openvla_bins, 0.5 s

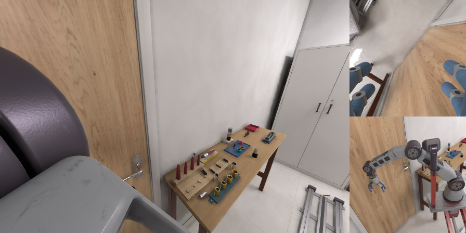R -466 349 215, 0 94 35, -97 -8 21, 104, tips 18 -60 147, 18 60 147, -18 60 147, -18 -60 147. Base. Camera 617, 0 -94 -34

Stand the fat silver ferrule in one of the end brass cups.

174 180 191 132 184 151 147 128 137 128 128 114 128 128 114 128 128 142 128 128 128 128
